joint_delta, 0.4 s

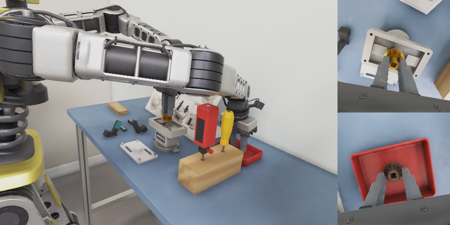R joints 84 24 -106 55 -91 58 -153, 627 -201 884, 26 3 -97, 11 -99 0, 30. L joints 102 4 -110 83 105 -73 87, 437 -35 979, 0 0 -100, 22 -98 0, 17. Torso joints 455. Base. Camera 46 -682 1256, 49 80 -35, 86 -50 6

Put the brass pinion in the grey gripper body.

R501501500501500501500500 L499490501492502500501483 T499
